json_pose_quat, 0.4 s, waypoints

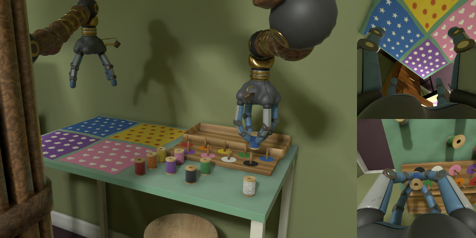R 602 -366 900, -1 1 -100, 75 66 0, 29, tips 0 -25 178, 23 0 178, 0 24 178, -24 0 178. L 662 334 1017, 0 0 -100, 0 -100 0, 195, tips 0 110 179, 110 0 179, 0 -110 179, -110 0 179. Base. Camera -404 -599 1232, 86 43 -27, 45 -89 0
{"right": {"position": [0.602, -0.366, 0.900], "rotation": [0.005, -0.414, -0.910, -0.003], "gripper": 0.029, "thumb": [0.000, -0.025, 0.178], "index": [0.023, 0.000, 0.178], "middle": [0.000, 0.024, 0.178], "ring": [-0.024, 0.000, 0.178]}, "left": {"position": [0.662, 0.334, 1.017], "rotation": [0.001, -1.000, 0.000, 0.001], "gripper": 0.195, "thumb": [0.000, 0.110, 0.179], "index": [0.110, 0.000, 0.179], "middle": [0.000, -0.110, 0.179], "ring": [-0.110, 0.000, 0.179]}, "base": [0.000, 0.000, 0.000]}

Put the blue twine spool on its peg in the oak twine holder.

{"right": {"position": [0.660, -0.383, 0.896], "rotation": [0.000, -0.389, -0.921, -0.001], "gripper": 0.014, "thumb": [0.000, -0.015, 0.173], "index": [0.008, 0.001, 0.171], "middle": [0.000, 0.009, 0.170], "ring": [-0.009, -0.001, 0.171]}, "left": {"position": [0.662, 0.334, 1.016], "rotation": [0.000, -1.000, 0.000, 0.001]}}
